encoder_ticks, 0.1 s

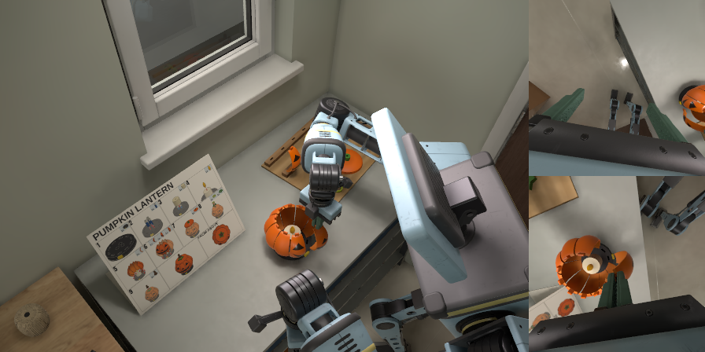R joints 126 47 -76 128 -77 102 41, 390 -183 194, 0 -1 -100, -67 75 0, 4. L joints 152 37 -95 96 -65 101 -119, 494 180 307, 0 0 -100, 0 -100 0, 110. Torso joints 335. Base. Camera 574 527 1262, -3 -64 -77, -100 5 -1
3486,2584,1184,3504,1174,3208,2511,4,3775,2466,971,3142,1312,3192,692,110,335,0,0,2048

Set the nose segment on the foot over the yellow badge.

3459,2587,1178,3490,1138,3200,2488,0,3776,2467,971,3142,1313,3192,692,110,335,0,0,2048
